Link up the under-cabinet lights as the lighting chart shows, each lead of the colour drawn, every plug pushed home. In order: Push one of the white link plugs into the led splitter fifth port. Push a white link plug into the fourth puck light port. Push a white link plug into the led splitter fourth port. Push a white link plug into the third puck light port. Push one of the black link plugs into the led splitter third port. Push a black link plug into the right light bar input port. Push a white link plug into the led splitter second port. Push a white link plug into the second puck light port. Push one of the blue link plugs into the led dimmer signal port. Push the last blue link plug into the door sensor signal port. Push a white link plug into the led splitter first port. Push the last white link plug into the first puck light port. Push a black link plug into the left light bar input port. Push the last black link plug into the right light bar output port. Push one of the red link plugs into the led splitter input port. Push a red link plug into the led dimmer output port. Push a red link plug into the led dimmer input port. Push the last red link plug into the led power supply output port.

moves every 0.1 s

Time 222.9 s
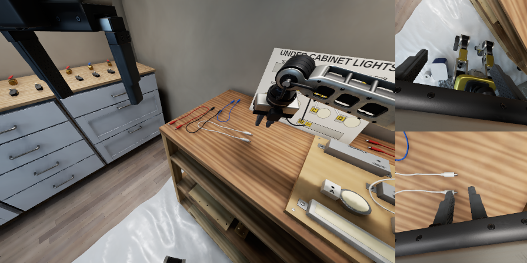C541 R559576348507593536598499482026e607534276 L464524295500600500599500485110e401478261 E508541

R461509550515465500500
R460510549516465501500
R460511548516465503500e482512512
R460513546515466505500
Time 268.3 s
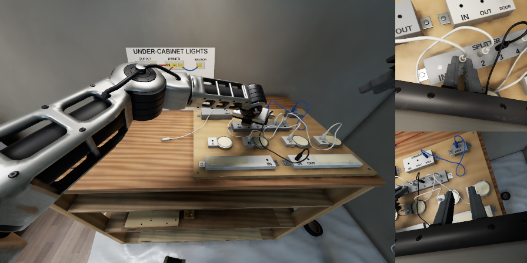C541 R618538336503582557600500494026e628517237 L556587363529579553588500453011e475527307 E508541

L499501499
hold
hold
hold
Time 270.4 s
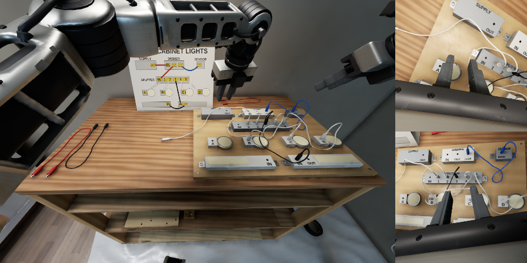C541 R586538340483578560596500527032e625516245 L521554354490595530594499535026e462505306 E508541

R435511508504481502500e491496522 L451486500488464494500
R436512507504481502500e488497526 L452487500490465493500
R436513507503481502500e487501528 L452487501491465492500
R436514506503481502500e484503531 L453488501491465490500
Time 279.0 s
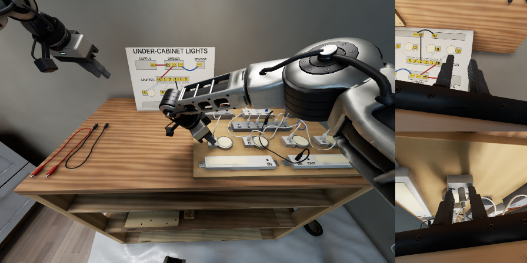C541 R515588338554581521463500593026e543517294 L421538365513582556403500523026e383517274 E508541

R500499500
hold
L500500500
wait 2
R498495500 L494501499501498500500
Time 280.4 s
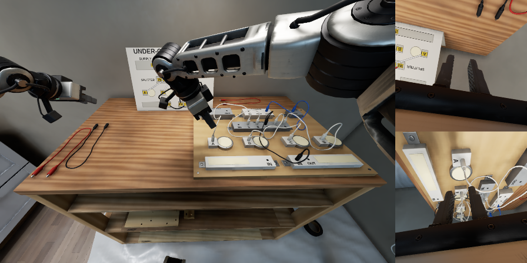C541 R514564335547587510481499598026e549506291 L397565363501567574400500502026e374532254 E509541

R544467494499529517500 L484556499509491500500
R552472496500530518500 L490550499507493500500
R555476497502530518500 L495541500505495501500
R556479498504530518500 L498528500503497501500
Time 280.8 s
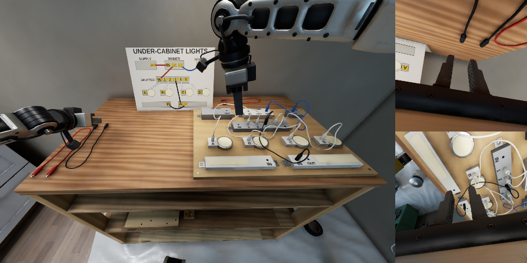C541 R535552333523597495524499597026e575500286 L392586363493559581400500491026e373534253 E508541

R556481498506529517500e563496471 L500516499502499500500
R557482499508529516500
R559484501510530515500 L500501500
R560485502512530513500
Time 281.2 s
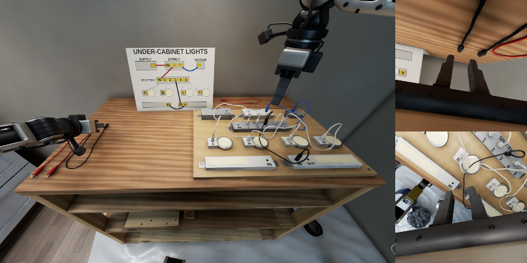C541 R560544332498600503564500577026e601501272 L392591363493557582400500491026e374534254 E508541

R561486503513529512500
R561487503514529511500
R563489504515529509500
R564491504516529507500e527513458
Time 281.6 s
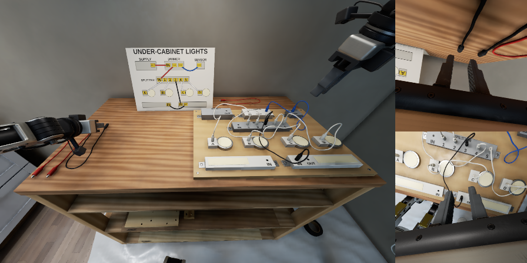C541 R586539334487595527590500543026e618507254 L392591363493557582400500491026e374534254 E508541

R564494504517529505500
R560498504516527503500
R553502503514524501500
R538503502511518500500
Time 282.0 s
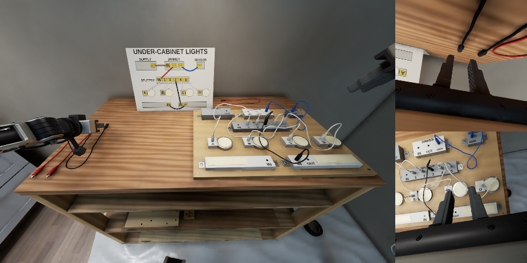C541 R612538335498586552600500504026e626513240 L392591363492557582400500491026e374534254 E508541

R523504501507511500500
R511503501503505500500
hold
hold
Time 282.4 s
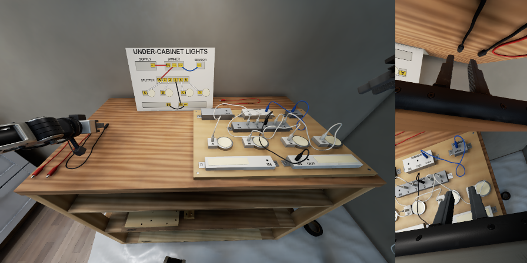C541 R618539336503582557600500494026e628516237 L392591363492557581400500490026e374534254 E508541

hold
hold
L500502504
L499504510
L499507515
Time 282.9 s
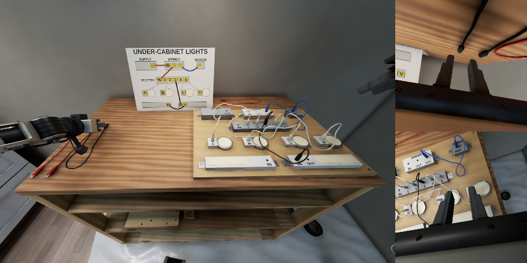C541 R618539336503582557600500494026e628516237 L392592365492557582400500490026e374534256 E508541

L500509518
L500511516500501500500
L500512511
L500510505
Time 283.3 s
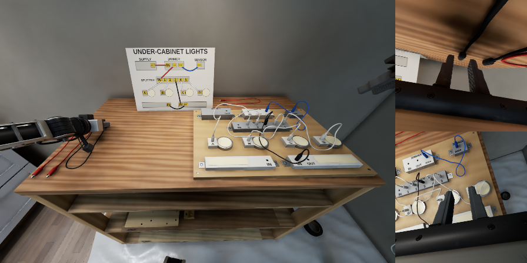C541 R618539336503582557600500494026e628516237 L392597371493558581400500491026e376534264 E508541

L500506502
L500503500
hold
hold
hold
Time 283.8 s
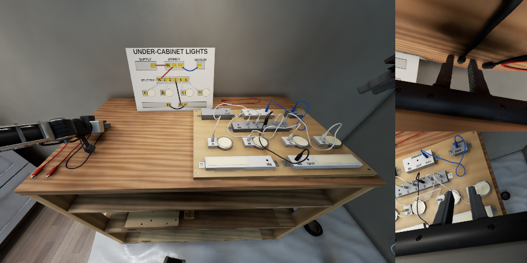C541 R618539336503582557600500494026e628516237 L392598371493557582400500491026e377534265 E508541

L500500500500500501474
hold
L501500500500500500500
hold
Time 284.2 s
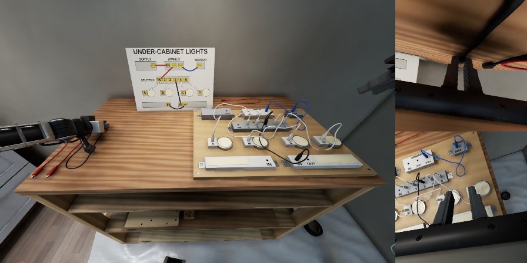C541 R618539336503582557600500494026e628516237 L392598371493557582400500491011e377534265 E508541

L500500500
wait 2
L500495499
L501488498499499500500
L505477496497498500500
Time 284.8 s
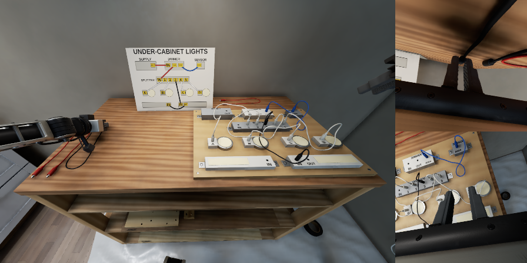C541 R618539336503582557600500494026e628516237 L392596371492558581400500491011e376534264 E508541

L511467494494497499500
L522460490490496498500
L531459487486495498500
Re500501500 L541463484484495498500e507484517
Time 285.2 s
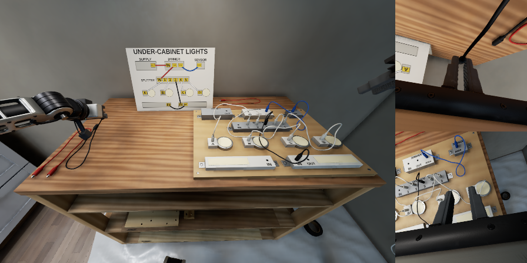C541 R618539336503582557600500494026e628516237 L400580367489568572401500485011e376531263 E508541

L549468483484494498500
L554473482484493497500
L558480481484493496500
L560484481484494496500e527476538
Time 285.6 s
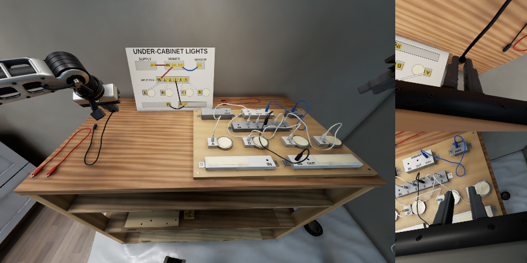C541 R618538336504582557600500494026e628516237 L423568359487584553403500476011e382522275 E508541

L561487481485494496500e531475537
L562489480485493496500e536475536
L562492480485493495500
L563493480485494494500
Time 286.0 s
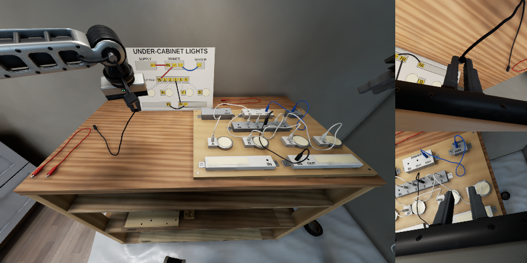C541 R618538336504582557600500494026e628516237 L449563351489594532406500467011e397512290 E508541

R500499500 L563495480485494494500
L563497480485494494500
L563498480485494494500e545493523
L564499480486494493500e545496520
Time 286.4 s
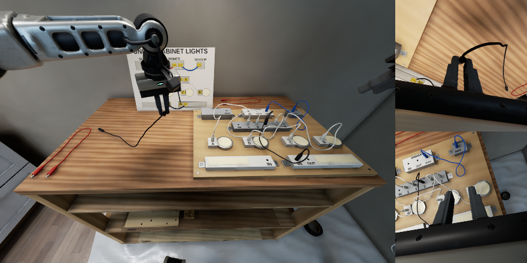C541 R618538336504582557600500494026e628516237 L476561342495599510409500459011e416508302 E508541

L564500480486493493500e545499517
L564501480486493492500e544505515
L564502481486494492500
L564504481487494492500
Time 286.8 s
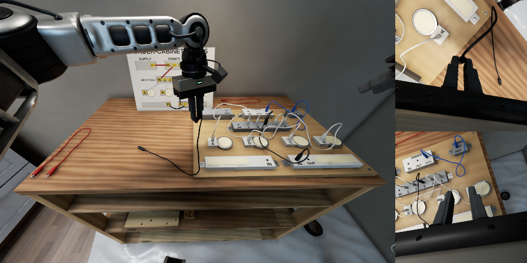C541 R618538336504582557600500494026e628516237 L504562333506599489413499450011e436510308 E508541

L564505481487494491500
L564507481487494491500
L564509482488493491500
L563513482488493490500
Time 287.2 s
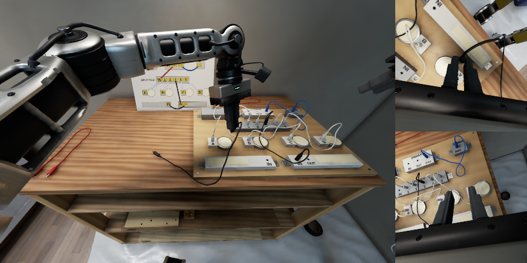C541 R618538336504582557600500494026e628516237 L531565325519594471418499442011e455517310 E508541

L560518483488494490500
L552524485489494490500
L544528488491494491500
L530529493494496493500
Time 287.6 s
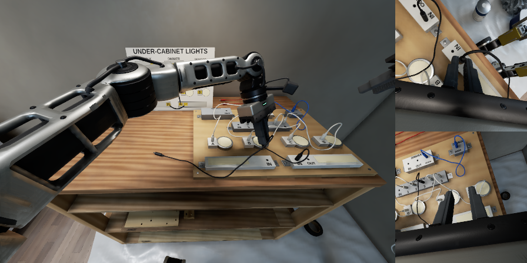C541 R618538336504582557600500494026e627516237 L554574318535584458424499435010e471528308 E508541

L518527496496498496500
L508521499
L502513500
L500506501
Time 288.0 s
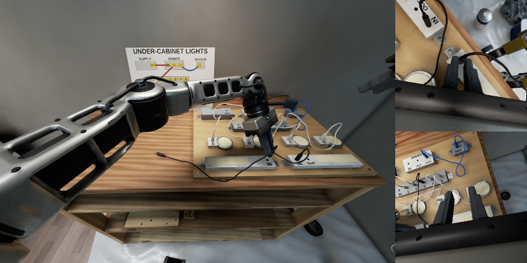C541 R618538336503582557600500494026e628516237 L559583317538581456425499434010e475534307 E508541

hold
hold
hold
L499501500500500499500
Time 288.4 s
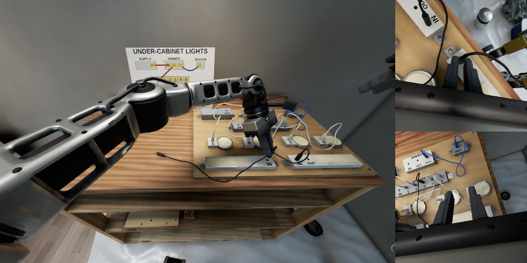C541 R618538336503582557600500494026e628516237 L559583317538581456425500434010e475535307 E508541

L499502500
L500504500499500499500
L500506500
L500507499
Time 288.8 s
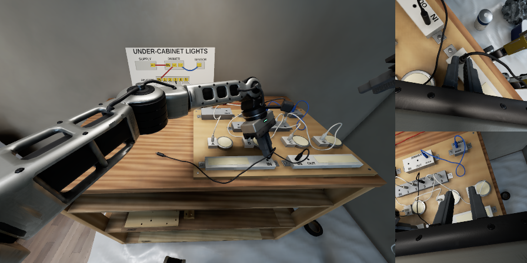C541 R618538336503582557600500494026e628516237 L559585317539580455425500434010e474536307 E508541

L500507500
L499508500
L499511500
L499512500
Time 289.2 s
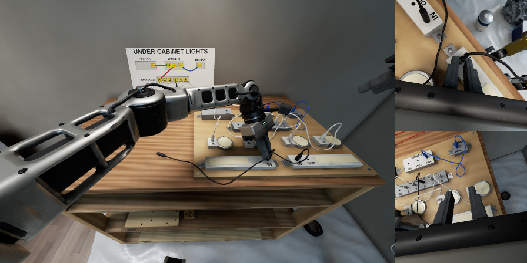C541 R618538336504582557600500494026e628516237 L559587317541580455425501434010e474537307 E508541

L499512500
L499511499
L498508500
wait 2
L499504500
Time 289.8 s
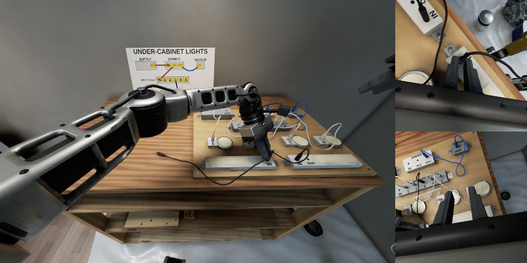C541 R618538336503582557600500494026e628516237 L559588317541579455425501434010e474538307 E508541

L499501500501500502515
hold
L499500500
L500499500500500500500
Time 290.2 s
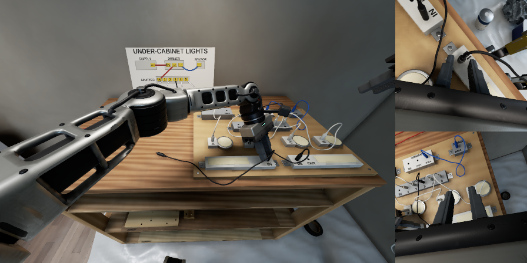C541 R618538336503582557600500494026e628516237 L559588317540580456425500434025e474538307 E508541

hold
hold
R493499500501499500500 L499496501
R484497499502496500500 L497491503
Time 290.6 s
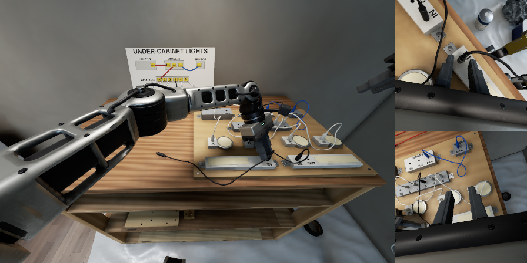C541 R616538336503582558600500495026e627516237 L559587317540580456425500434025e474537307 E508541

R469496499502493500500e499495499 L494483506
R456496498503490500500 L492477508
R444499498504487500500 L489472510501501501500
R438503497504486500500 L485468512502502502500
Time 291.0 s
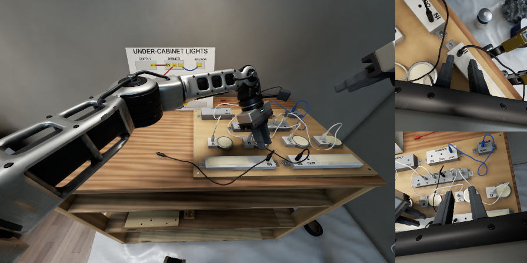C541 R596537335493579561599500511026e627514237 L555577321539581456425500434025e472532308 E509541

R436506497504485501500 L477465513504505504500
R435509497503485501500e495494513 L469464514507507506500
R435511497504485501500e493492516 L459466515509509508500
R435512497504485502500e492493519 L451469516511511508500
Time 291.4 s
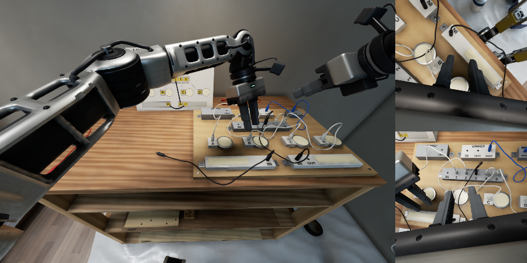C541 R568541333479575563595499532026e625512243 L540562327526589462418500443025e466521309 E508541

R436513496504485502500e490494523 L445473517513512508500
R436514496504485502500e488494526 L443477518513512508500
R437515496503485502500e485495529 L441480518513512508500
R437517496503485503500e482497532 L441483519514512507500
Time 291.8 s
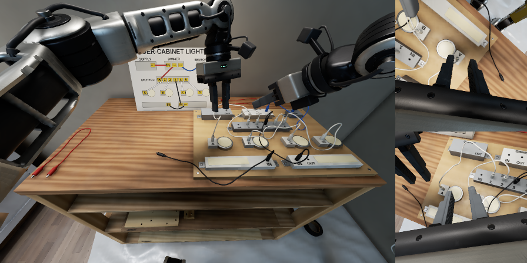C541 R541547332464571560585500552026e620509254 L515552335510597478409500459025e451511310 E508541

R438518496504485503500e479499533 L440484519514512506500
R438519496504485503500e476501535 L440484519514512506500
R439521496503485503500e473505536 L440485519514511506500
R439521496503485503500e470510537 L441486519515511505500
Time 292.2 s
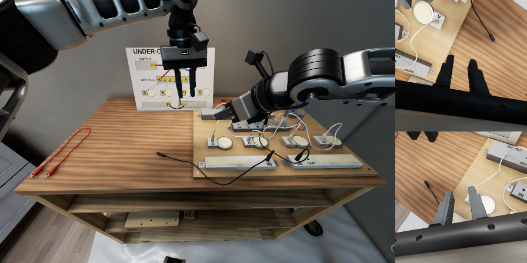C541 R514556330448567553572500570026e609509269 L489545343500600498403500475025e432505306 E508541

R441524495503486503500e467514536 L441488519515512503500
R442526496503486503500e466518534 L441488519515512503500
R444531496503485504500e465523531 L441488519515512502500
R448534496503485504500 L441489519515512502500
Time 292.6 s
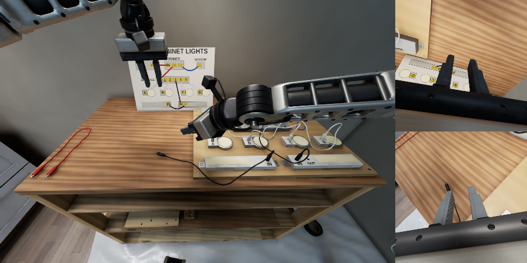C541 R489568328434562543555500584026e595517284 L464540351499598521400500493025e412505298 E508541

R455539496503486504500 L441490519515511501500
R463542497502487503500 L442491519515511500500
R475541498502490502500e479528511 L442493519516512499500e460516469
R484536499501493502500 L443496518516512499500e464517468
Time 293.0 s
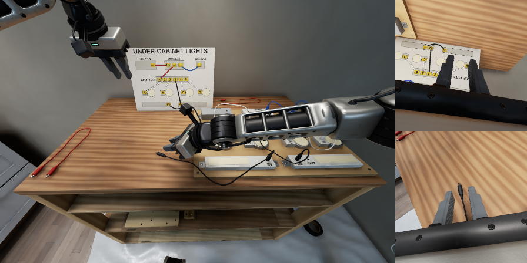C541 R475585326425558532540500592026e583530291 L439537359505590542401501510025e394511286 E508541

R493526500 L449500516514510499500
R498515501500499501500 L456503514512509499500
R501506501 L469504510509507499500
R501502501 L481503506505504499500
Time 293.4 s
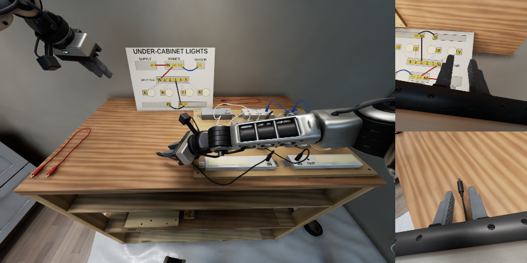C541 R474591326424557531537500593026e582536292 L422538365512583555403500522025e384518276 E508541

L492502503502502499500
L497501501
hold
hold
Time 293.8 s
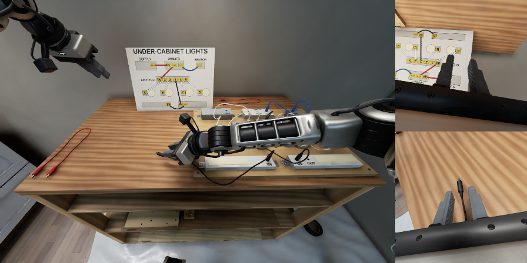C541 R474591326424557531538500593026e582536292 L421538365514582556403500523025e383519275 E508541

R496502501
R492504502501499500500
R486507503
R484509505
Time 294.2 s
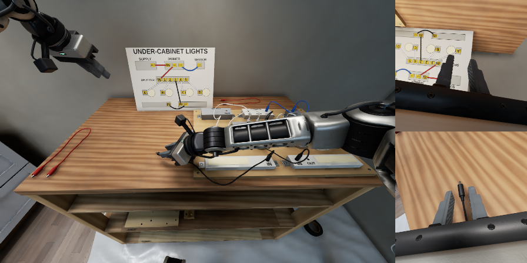C541 R469593327424557530537500593026e578537293 L421538365513582556403500523025e383519275 E508541

R486510504
R490511502
R495509501
R499507501
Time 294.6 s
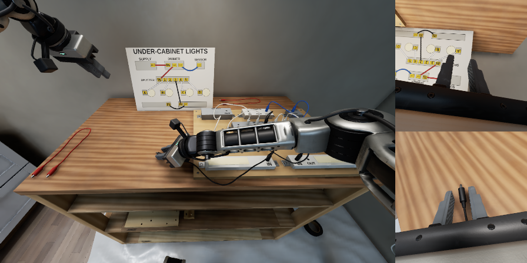C541 R466597328424557531537500593026e574542294 L421538365513582556403500523025e383519275 E508541

hold
hold
hold
R500500500500500500474
hold
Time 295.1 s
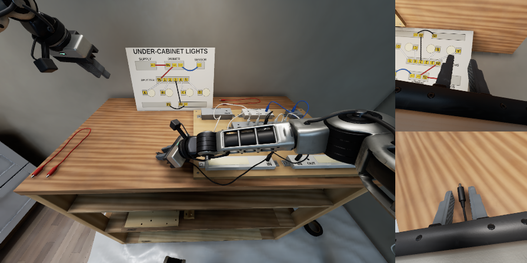C541 R466597328424557531537499593018e574542294 L421538365514582556403500523025e383519275 E508541

hold
hold
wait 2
R501496499500499500500
R502491499500499499500
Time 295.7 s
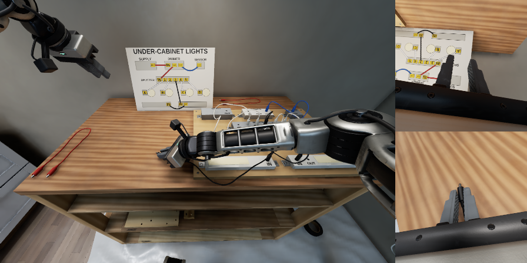C541 R466597328423557530536499593011e574541294 L421539365513582556403500523025e383519275 E508541

R502487499499498498500e497472503
R502487498499497498500e493463503 Le500500500
R503487498499496497500e489459502
R504487498498496497500e487459500
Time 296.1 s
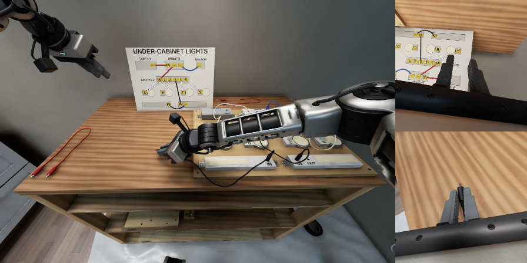C541 R467592327424560526533499595011e572528295 L421538365513582556403500523025e383519275 E508541

R503487498498496497500e488459497
R504485500499496496500e497478497
R508479499499493494500
R513474496498490492500
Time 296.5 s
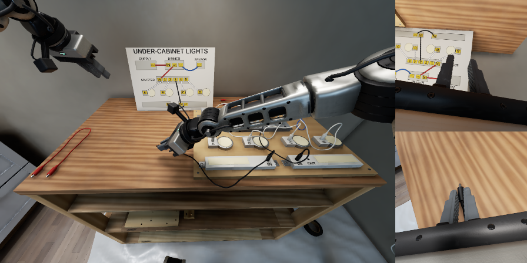C541 R469584327427565520526499597011e572519294 L421538365514582556403500523025e383519275 E509541

R515473495498488492500
R521469494498485489500 L500500500
R533463492498481485500
R545461491499477482500
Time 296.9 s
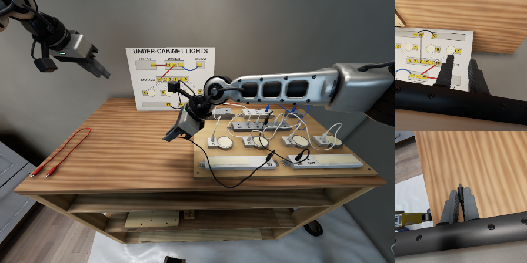C541 R479571324436577503504500600011e579519291 L421538365514582556403500523025e383519275 E509541

R552464491501476481500
R558471492503476481500
R562477492504477481500
R564482493506477481500
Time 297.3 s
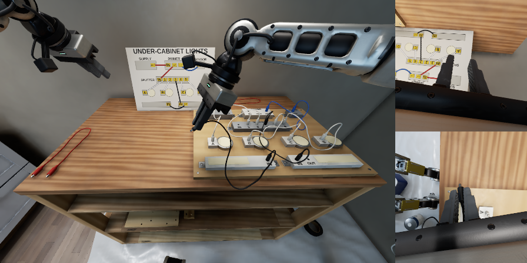C541 R503558320461591488469500595011e585511287 L421538365514582556403500523025e383519275 E508541

R566487494507477482500
R567491495509477482500
R568494496510477483500e527489479
R568497497512477484500e531491474
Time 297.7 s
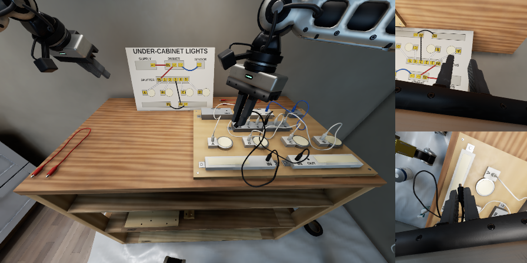C541 R531553318488599491439500579011e595505279 L421538365514582556403500523025e383519275 E508541

R568501497513477485500e536497470
R567505498514477487500e539504466
R566508499515477488500e541510461
R563511499516477489500e541517456
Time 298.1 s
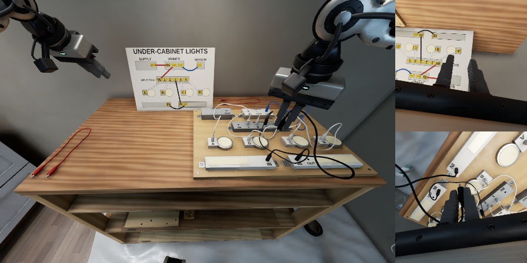C541 R560555317507599511416500554011e612507265 L421539365514582556403500523025e383519275 E508541

R561515498517477491500e539522449
R557522499518477493500
R552527500518477494500
R543534499517478495500
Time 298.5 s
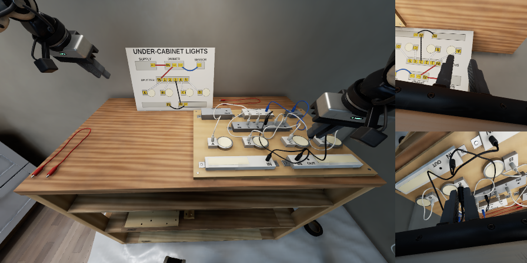C541 R584563316509592539402500522011e627519241 L421539365514582556403500523025e383519275 E508541

R533538500515480497500
R521538500512485499500
R512534500508490500500
R505526500504495500500
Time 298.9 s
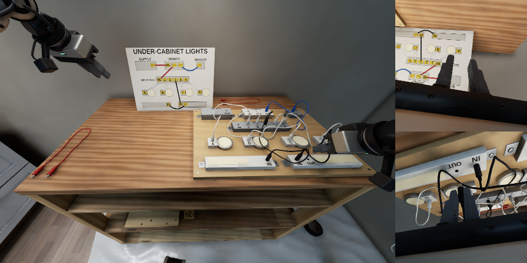C541 R594579316500583556400500499011e631530223 L421538365514582556403500523025e383519275 E508541

R502516500
R500508500
R500503500500500500500
hold
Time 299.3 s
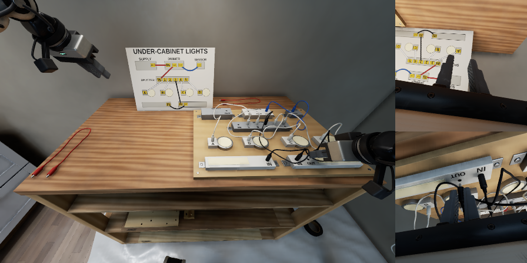C541 R595584316499582557400500498011e631531222 L421539365514582556403500523025e383519275 E508541

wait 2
R500500500
hold
R500501500
R500503500501500500500
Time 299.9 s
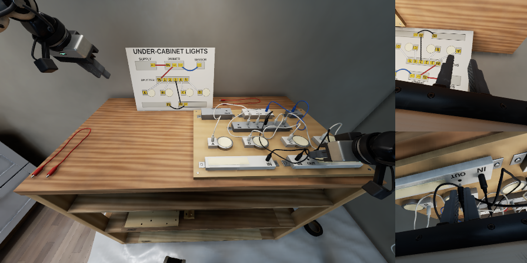C541 R595584316499582557400500498011e631531222 L421539365513582556403500523025e383519275 E508541

R500504500
R500505500
R500506500500500501500
R500508500
